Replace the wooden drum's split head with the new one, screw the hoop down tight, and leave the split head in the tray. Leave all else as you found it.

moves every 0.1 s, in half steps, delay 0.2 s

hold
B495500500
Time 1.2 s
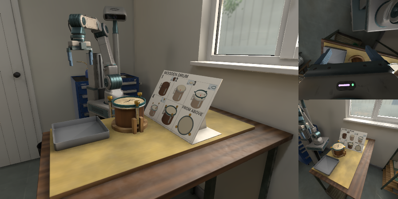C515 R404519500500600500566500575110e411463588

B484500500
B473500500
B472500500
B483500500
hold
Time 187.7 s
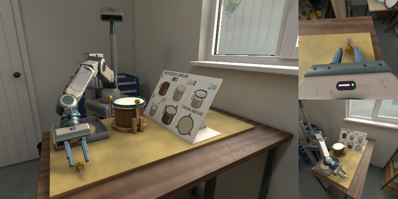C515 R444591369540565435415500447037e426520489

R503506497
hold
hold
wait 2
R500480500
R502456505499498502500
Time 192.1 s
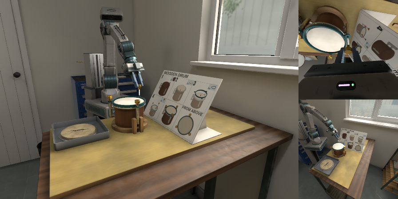C515 R488547479532588466573501569024e429459569

R500510500500500500500
R500510500
R500512500
R500512500
R501512498
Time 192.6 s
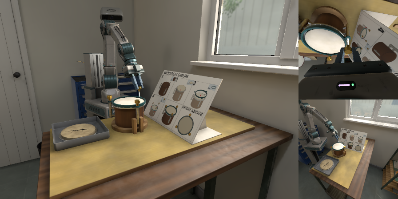C515 R488550479532588466572501569024e430460568

R500510500
R500510500
R500510500
R501510498
R501512498
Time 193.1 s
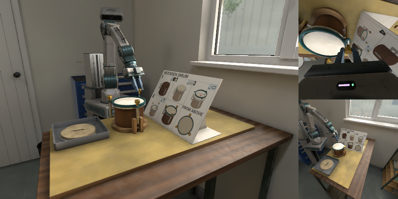C515 R488553479532588466572501569024e430460567

R501512498
R501512498
R500512500
R501512498
R499510497
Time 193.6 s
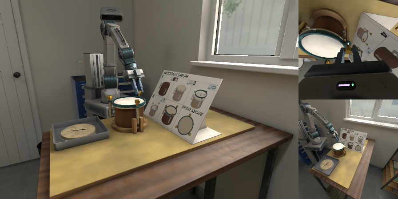C515 R488556479532588466572500569024e431460565

R500500500
R499500497
hold
hold
hold
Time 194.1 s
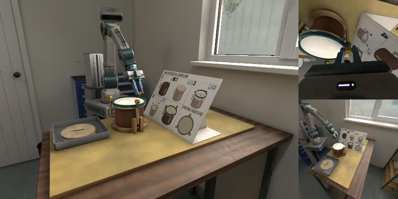C515 R488557479532588466572501569024e431460565

hold
R499500497500500500512
hold
R498500499
R499500502504488501500
R499500502504472506500
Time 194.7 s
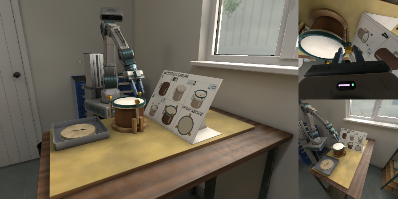C515 R488557478532588466572501569036e431460565

R500502500508448512500
R501502503510426517500
R501502503509414521500
R499502504506410522500
R499500504501408524500
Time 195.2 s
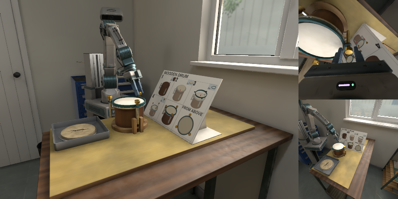C515 R488557479532595493519501598036e432462555

R497502501498408525500
R497502501495408524500
R497502501491410522500
R497500501486412518500
R498498499485416516500
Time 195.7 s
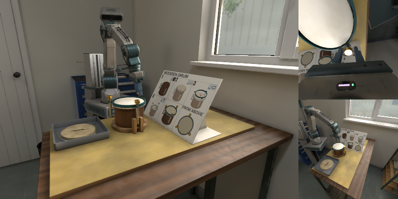C515 R487557480509599507439500579036e436466544

R498500499487434512500
R499500497491456507500
R498500499494478504500
hold
hold
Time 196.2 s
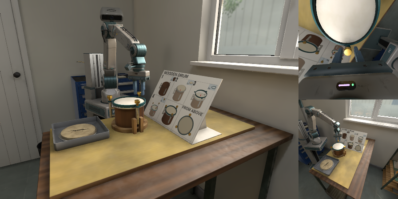C515 R486557479500600500410500544036e437466545

R500500500500500500500
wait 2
R504500501
R506500502
hold
R502500501501500498477
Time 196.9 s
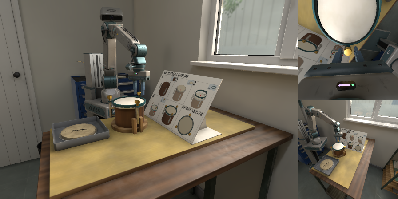C515 R487557480500600500410500544036e437466545

hold
hold
hold
R500500500500508500500
R500500500500550500500
R500500500500594500500
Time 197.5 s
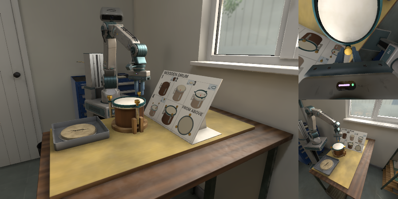C515 R487557480500600500411500545024e437466545

R500500500500616500500
R500500500500622500500
R500500500500622500500
R500500500501620498500
R500500500501620498500
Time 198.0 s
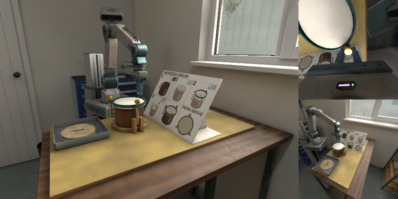C515 R487557480500600500481500598024e440466547

R500500500500622500500
R500500500500622500500
R499500502501622498500
R499500502501620498500
R499500502500620500500
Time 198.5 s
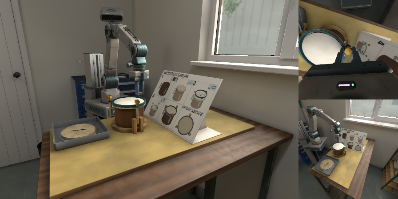C515 R487558479500600500586500550024e443466549

R501500503501622498500
R502500501501622498500
R502500501501620498500
R502500501501620498500
R502500501501622498500
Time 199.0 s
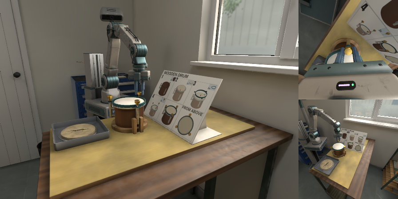C515 R487558479500600500583500444024e446466550

R502500501499622497500
R502500501498622499500
R502500501500620500500
R502500501500620500500
R502500501498614499500e505500504
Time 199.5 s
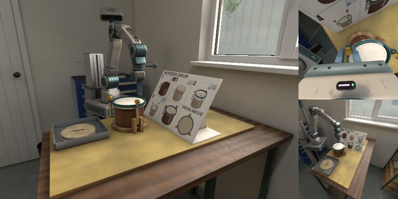C515 R487558480500600501497501400024e449466552

R502500501498572499500
R500500500500526500500
R500500500500504500500
hold
R500500500500500500510
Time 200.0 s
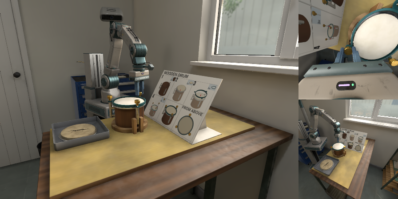C515 R487558480500600501437500423024e450466553

hold
hold
hold
R500500500500492500500
R500500500500450500500
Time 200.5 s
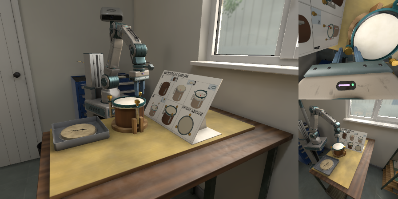C515 R487558480500600500436500423034e450466553

R500500500500404500500
R500500500500384500500
R500500500500380500500
R500498500500378500500
R500498500500378500500
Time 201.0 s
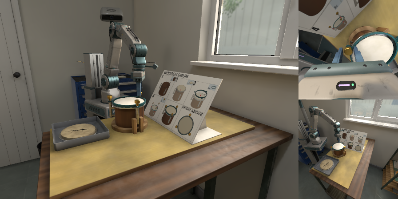C515 R487558480500600501523501403034e448466551

R500500500500380500500
R501500498500380500500
R500500500500378500500
R500500500500378500500
R500500500500380500500
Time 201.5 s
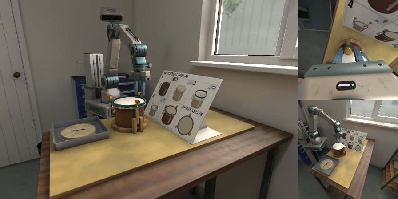C515 R487558480500600500598500478034e445466550

R500500500500380500500
R500500500500378500500
R500500500500378500500
R500500500499380502500
R498500499499380502500
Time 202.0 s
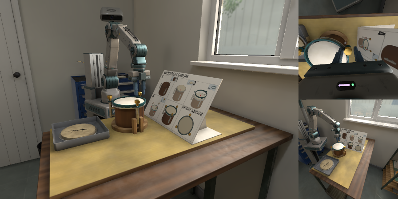C515 R487558480500600501562499578034e442466548

R500500500500378500500
R500500500500378500500
R500500500500380500500
R500500500500380500500
R498500499500378500500e483502489
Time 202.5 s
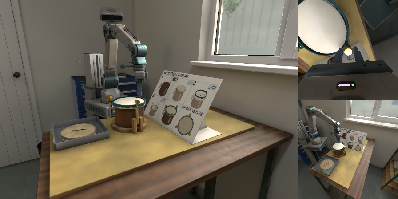C515 R487558480500600500467500594034e440466546

R498500499499386502479
R500500500500430500500
R502500501500474500500
hold
R502500501500508500500
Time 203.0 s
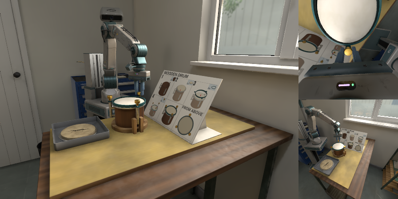C515 R487558479500600500410500545024e437466544

R502500501500550500500
R502500501501596498500
R502500501501618498500
R502500501500622500500
R502500501498622499500
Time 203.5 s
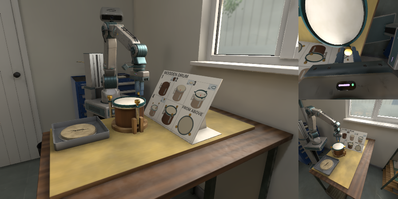C515 R487558480500600501449499586024e439466545

R503500499498622499500
R503500499498622499500
R501500498498620499500
R501500498498620499500
R501500498498622499500
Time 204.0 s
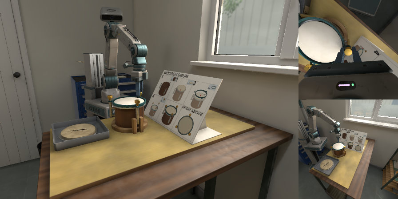C515 R487558480500600501564500577024e442466548

R501500498498622499500
R501500498498622499500
R499500497498622499500
R499500497498620499500
R499500497500620500500
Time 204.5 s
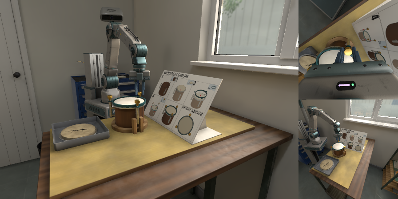C515 R488558480500600501597500475024e445466549

R499500497500622500500
R499500497498622499500
R498500499498622499500
R498500499500622500500
R498500499500620500500
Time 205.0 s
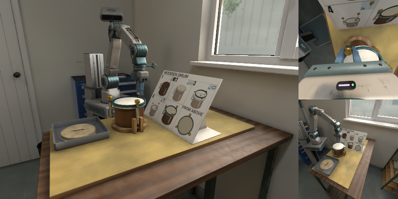C515 R488558480500600501530501405024e448466551

R498500499500620500500
R498500499500614500500
R497500501500572500500
R497500501500526500500
hold
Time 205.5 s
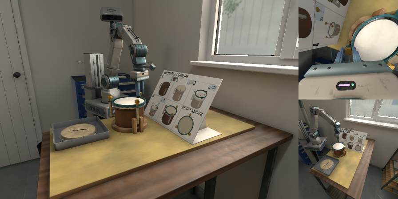C515 R488558480500600501438500422024e451466553

hold
R498500499500500500510
hold
hold
hold
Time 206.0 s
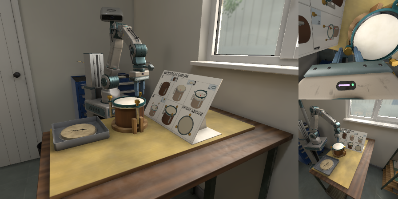C515 R487558479500600500436500423034e451466553

R499500502500490500500
R499500502500450500500
R500500500500406500500
R501500498500384500500
R500500500500378500500
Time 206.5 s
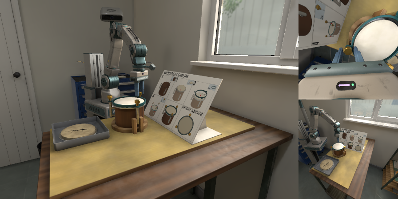C515 R487558480500600501478501402034e450466552

R500500500500378500500
R500500500500378500500
R500500500500378500500
R500498500500380500500
R500498500500380500500
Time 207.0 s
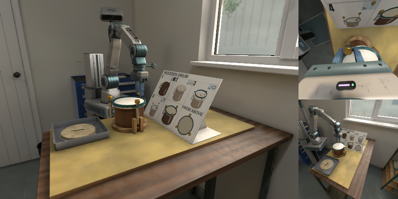C515 R487558480500600501571500430034e447466550

R500500500500378500500
R500500500500378500500e482498491
R500500500500380500500
R498500499500380500500
R500500500500378500500
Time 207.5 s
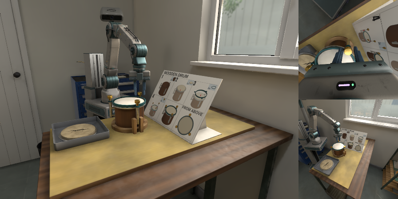C515 R487558480500600500594500534034e443466548

R500500500500378500500
R500500500500380500500
R502500501499380502500
R500500500499378502500
R500500500500378500500
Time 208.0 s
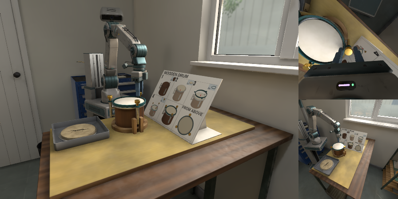C515 R487558480500600500511500599034e440466547

R500500500500388500479
R500500500500430500500
R500500500500474500500
hold
R500500500500508500500
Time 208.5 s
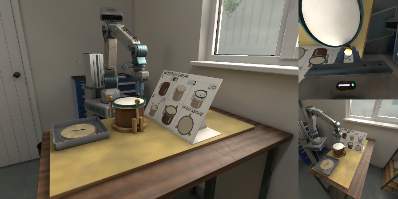C515 R487558480500600500439500579024e438466545

R500500500500550500500
R500500500500596500500
R500500500500618500500
R501500498498620499500
R501500498498620499500
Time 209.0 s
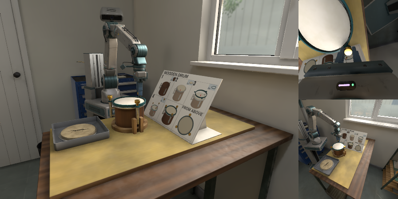C515 R487558480500600501503499600024e440466546

R501500498498622499500
R501500498498622499500
R501500498498620499500
R501500498498620499500
R499500497498622499500
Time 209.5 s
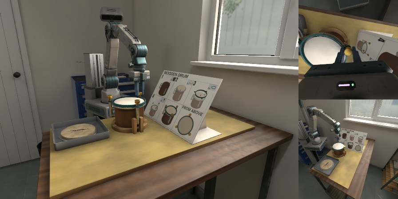C515 R487558480500600501591500541024e443466548

R499500497498622499500
R499500497498622499500
R499500497500622500500
R499500497500620500500
R499500497498620499500
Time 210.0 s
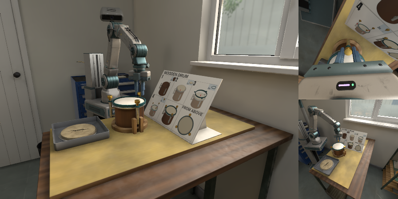C515 R488558480500600501583500444024e446466550

R499500497498622499500
R498500499500622500500
R498500499500620500500
R498500499500620500500
R498500499500614500500
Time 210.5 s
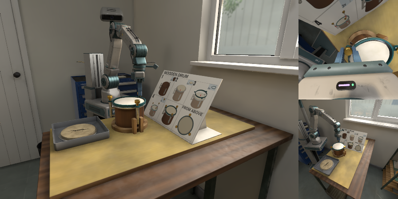C515 R488558480500600501475501403024e449466552

R498500499500572500500
R498500499500526500500
hold
hold
R498500499500500500510
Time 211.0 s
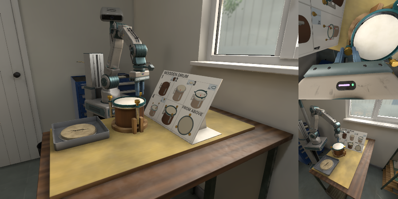C515 R488558480500600500436500423024e451466553

hold
hold
hold
R501500503500490500500
R500500500500450500500
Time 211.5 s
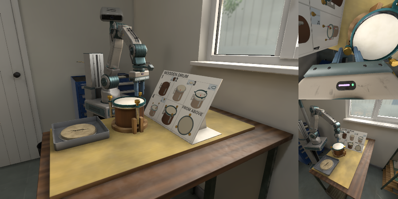C515 R487558479500600500437500423034e451466553

R500500500500406500500e482498491
R500500500500384500500
R498500499500378500500
R500500500500378500500
R500500500500378500500
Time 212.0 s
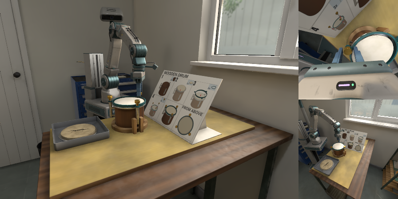C515 R487558480500600501512501401034e448466551

R500500500500380500500
R500500500500380500500
R500500500500378500500
R500500500500378500500
R500500500500380500500
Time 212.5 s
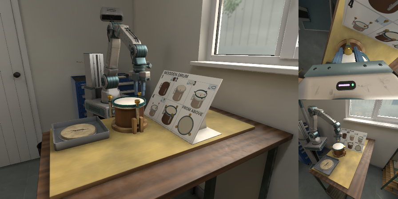C515 R487558480500600500595500468034e445466549

R500500500500380500500
R500498500500378500500
R500498500500378500500
R500500500499380502500
R498502499499380502500
